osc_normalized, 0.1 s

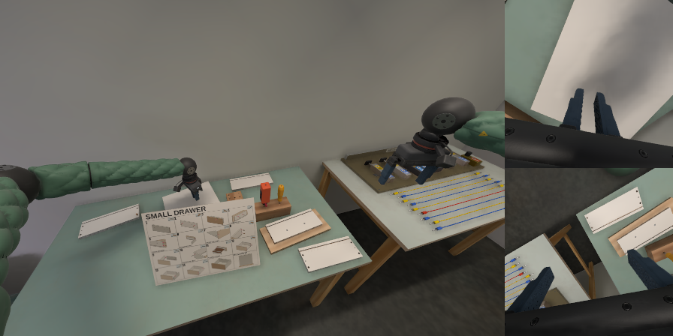R 561 -475 421, 0 0 -100, 1 100 0, 110. L 803 301 81, 0 0 -100, 71 71 0, 17. Base. Camera 149 -3 801, 78 0 -62, 0 -100 0

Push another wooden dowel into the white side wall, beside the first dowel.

[0.000, 0.000, 0.000, 0.000, 0.000, 0.000, -1.00, 0.027, -0.140, 0.010, 0.000, 0.000, 0.000, 0.69, 0.000, 0.000, 0.000]
